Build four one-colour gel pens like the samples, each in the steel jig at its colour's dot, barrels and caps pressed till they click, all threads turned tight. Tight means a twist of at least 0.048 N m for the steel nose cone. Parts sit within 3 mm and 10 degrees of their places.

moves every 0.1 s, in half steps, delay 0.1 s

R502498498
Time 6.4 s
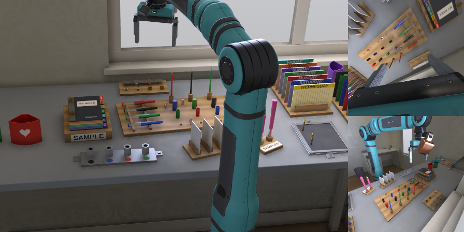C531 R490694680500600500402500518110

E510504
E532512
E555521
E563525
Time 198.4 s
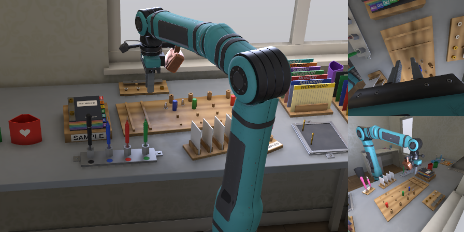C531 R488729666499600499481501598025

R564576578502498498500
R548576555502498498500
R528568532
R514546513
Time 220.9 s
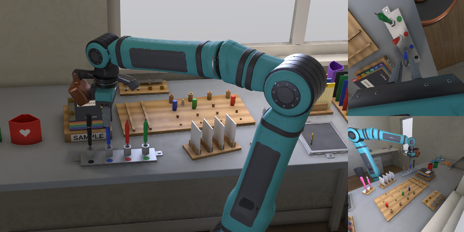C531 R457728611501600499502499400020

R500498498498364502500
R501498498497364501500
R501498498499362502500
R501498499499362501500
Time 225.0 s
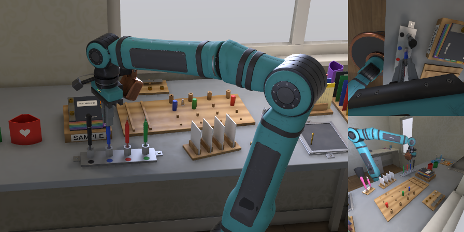C531 R457728611500600499455501589010

R501498498501638498500
R503498496500614498510
R502498496500570498500
R502498498
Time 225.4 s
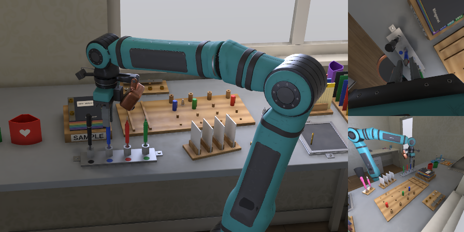C531 R457729611500600499527501596020

hold
R499498498500478500500
R501498497498434501500
R501498497499394503500
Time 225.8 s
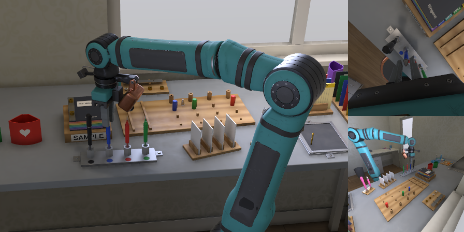C531 R457729611501600499527501596020

R502498498498372502500
R500498498500366502500
R500498498500364502500
R501498498499362502500
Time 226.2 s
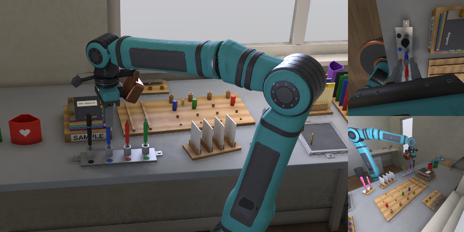C531 R457729611501600498457502590020

R502498497499362502500
R501498496500362503500
R500498497500362503500
R501498497499364503500
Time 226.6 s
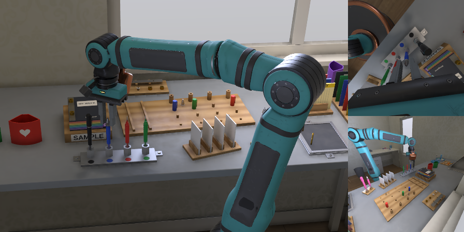C531 R457729611501600499405501531020

R502498500498364502500
R500498498500364502500
R500498498500362502500
R501498498499362502500
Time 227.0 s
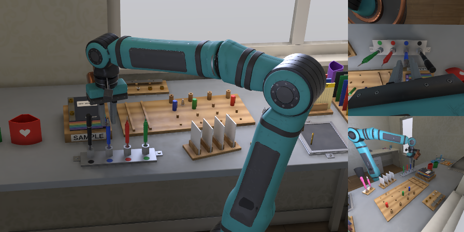C531 R457729611501600499411500453020

R501498498499362502500
R501498499497364503500
R501498497499364503500
R501498497499364503500
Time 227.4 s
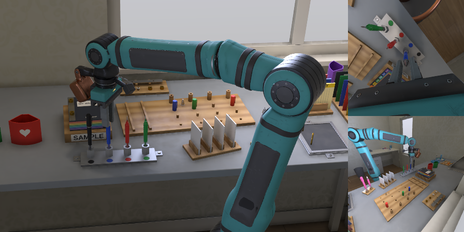C531 R457729611501600499472499404020

R502498498498362502500
R502498498498362502500
R500498498498362502500
R501498498499362502500
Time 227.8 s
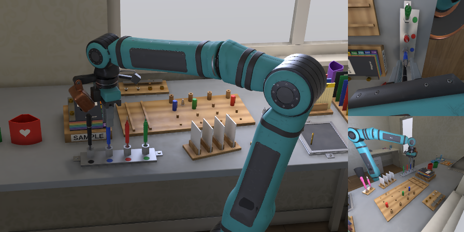C531 R457729611501600499550499413020

R500498497499364502500
R500498497499364501500
R501498497498364501500
R501498497501386502500
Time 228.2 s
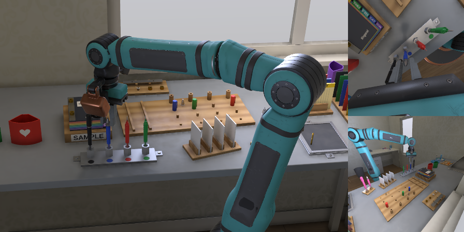C531 R457729611501600499597499476020

R502498498500428502500
hold
hold
hold
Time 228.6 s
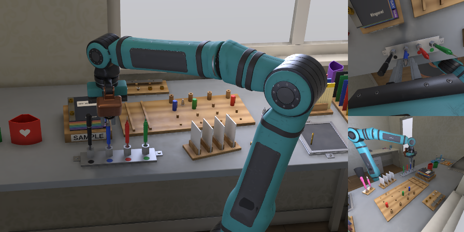C531 R457729611500600499599500517020

hold
R500496498500500500480
hold
R500498498
hold
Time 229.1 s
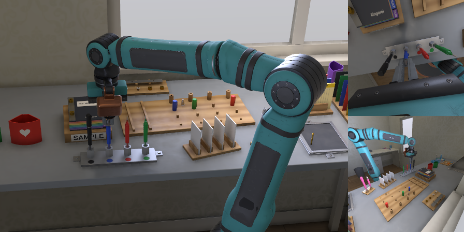C531 R457729611501600499599500517010

R500498498500508500500
R500498498500546498500
R500498498502588498500
R500498498502620498500
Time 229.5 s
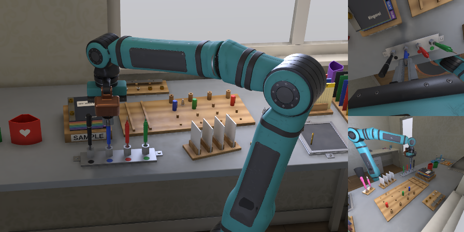C531 R457729611501600498600499503010

R500498498502632498500
R501498498501636498500
R501498497502636499500
R503498498502638499500
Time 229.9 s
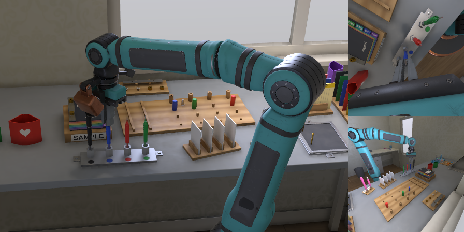C531 R457729611501600499575498433010

R503498497501638499500
R502498497501638498500
R501498496501636496500
R501498496501636496500
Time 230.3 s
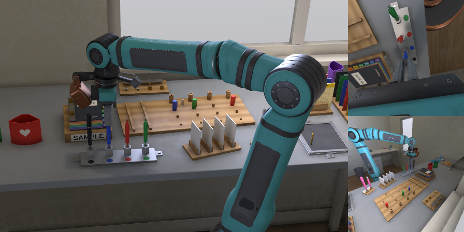C531 R457729611500600499504499400010

R502498498500638498500
R501498498501638498500
R501498497502638499500
R500498497500638497500
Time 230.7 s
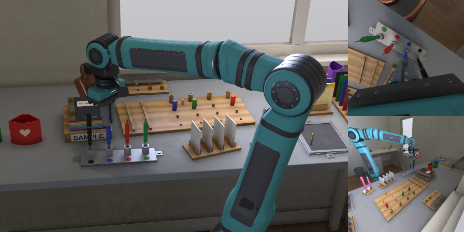C531 R457729611501600499431499428010

R501498498501638498500
R501498498501636498500
R501498498501636496500
R502498498500636496500
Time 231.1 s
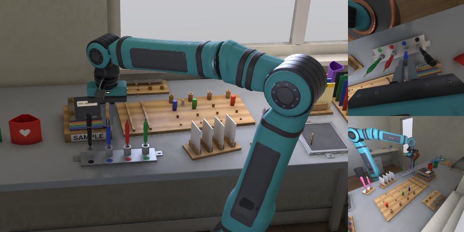C531 R457729611500600499400500500010

R502498498500638496500
R501498497501638497500
R501498497501638497500
R500498497500638497500
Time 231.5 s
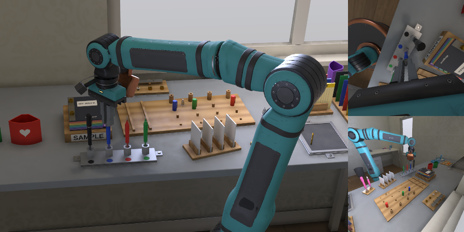C531 R457729611500600499431501572010

R501498498500638497500
R501498498499638497500
R501498498501630498510
R502498496500592498500
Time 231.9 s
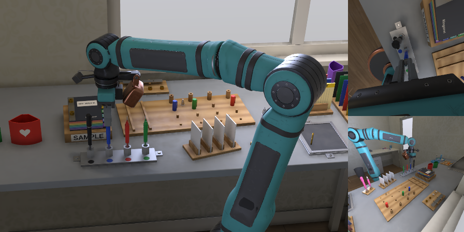C531 R457729611500600499504501600010

hold
R501498498
R499498498500498500500
R499498498500456500500
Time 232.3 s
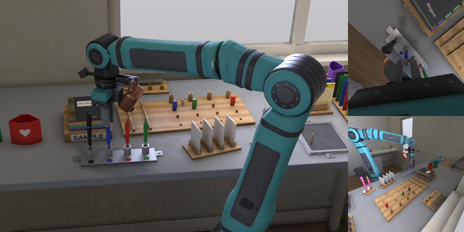C531 R457729611501600499534501594020

R501498497500412500500
R501498498499380502500
R502498498498368502500
R500498498500364502500
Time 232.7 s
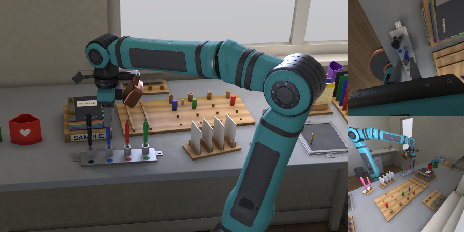C531 R457729611501600499485502599020

R500498498500362502500
R501498498499362502500
R501498498499362502500
R500498497500364503500
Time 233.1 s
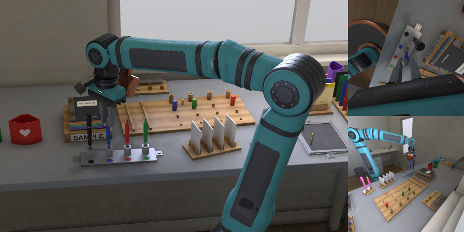C531 R457729611501600498419502558020

R501498497499364503500
R501498497499364503500
R502498498500362502500
R500498498500362502500
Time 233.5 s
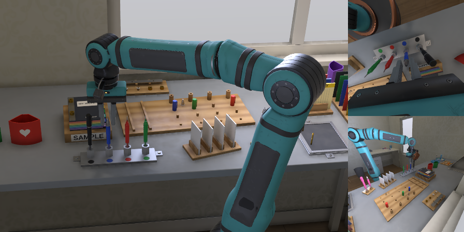C531 R457729611501600498402501482020

R501498498499362502500
R501498498499364502500
R501498498499364502500
R502498496498364501500
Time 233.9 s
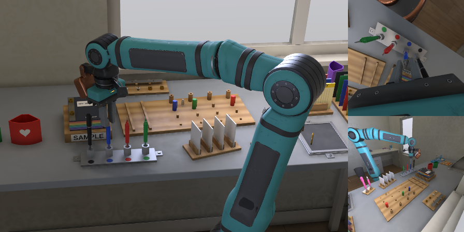C531 R457729611501600499445500417020

R501498497499362503500
R501498498499362502500
R502498498498362502500
R500498498498362502500
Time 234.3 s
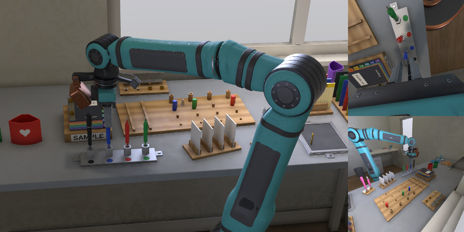C531 R457729611501600499522499402020

R501498498497364501500
R501498498499364502500
R501498498499364502500
R500498497498362501500
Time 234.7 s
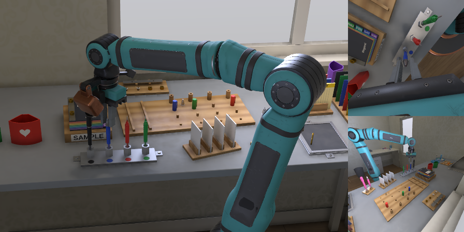C531 R457729611501600499585499448020

R501498497498370501500
R500498498500406500500
hold
hold
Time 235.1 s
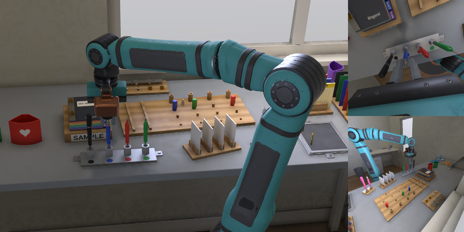C531 R457729611501600499599499513020

R500498498500496500500
hold
hold
hold
R501498496500500500495
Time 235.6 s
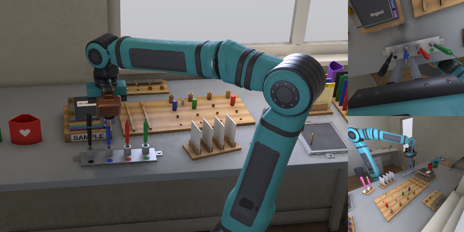C531 R457729611501600499599499517020

hold
R502498498500500500495
R502498498
R502498498500500500497
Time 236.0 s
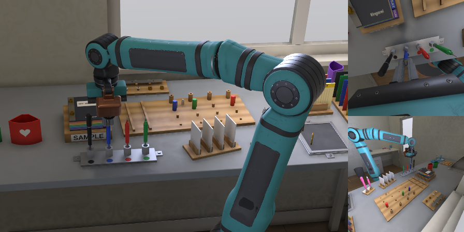C531 R457729611501600499599499517011

hold
R500498498502524500500
R500498498502568500497
R500498498502606498500
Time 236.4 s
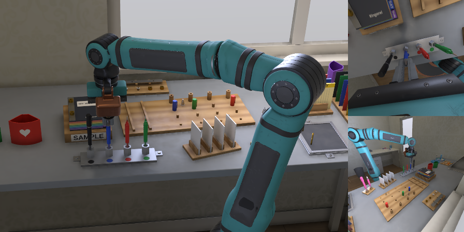C531 R457729611501600499600499510011

R500498498500628498500
R502498498502636498500
R501498497502638499500
R502498496502638499500
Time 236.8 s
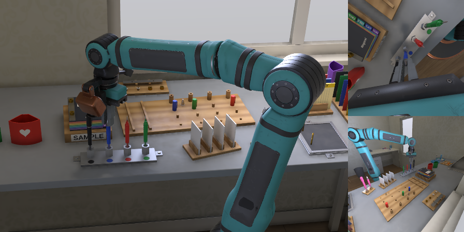C531 R457729611501600499581498441011

R502498496501636499500
R502498497501636498500
R501498498501638498500
R500498498500638498500
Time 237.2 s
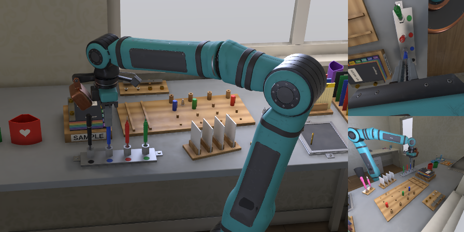C531 R457729611501600499514499401011

R500498498500638498500
R502498498502636498500
R501498497501638497500
R501498497501638497500
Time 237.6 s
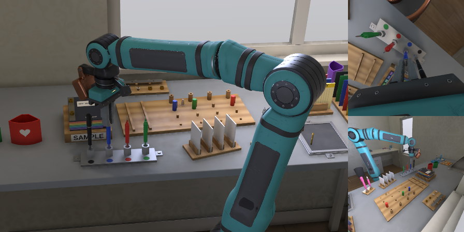C531 R457729611501600499438499422011

R500498497501638499500
R501498498502636497500
R501498498502636496500
R502498498500638498500
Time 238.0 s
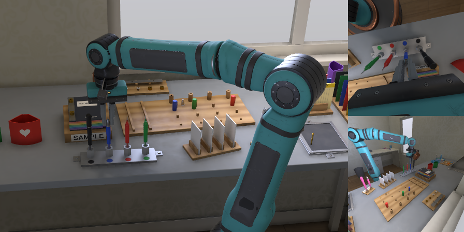C531 R457729611501600499400501490011

R502498498502638498500
R502498498502638498500
R501498497501636497500
R500498497500638497500
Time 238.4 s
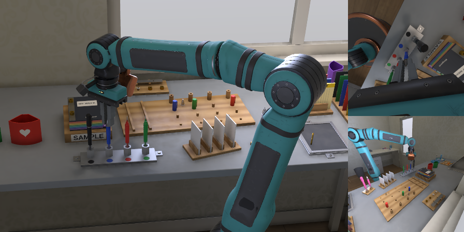C531 R457729611500600499424501565011

R500498497501638499500
R501498498501638498500
R501498498501638498500
R500498498500614498500
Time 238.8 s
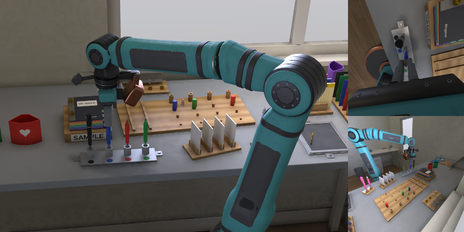C531 R457729611500600499494501600011

R500498498500572498500
R502498498
hold
hold
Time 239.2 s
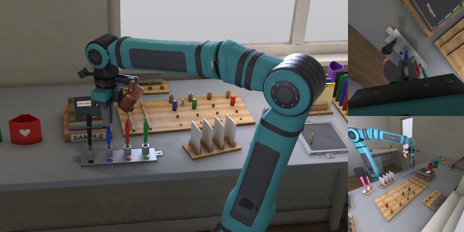C531 R457729611501600499534500594011

hold
R501498497500500500511
hold
hold
hold
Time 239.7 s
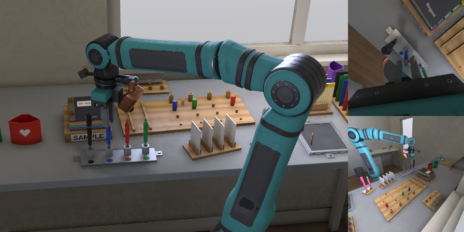C531 R457729611501600499535501594022

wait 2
R501474497
R505452502500498500507
R522434524500492500500
R540434551500484500500
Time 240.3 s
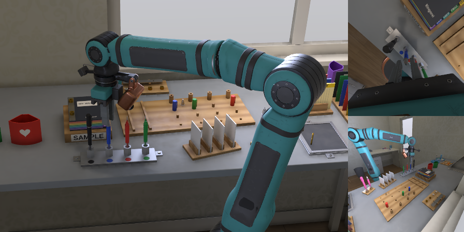C531 R457726612501600499534501594029

R560452579501480502500
R573474594501478502500
R579494602502478499500
R581506605502476500500
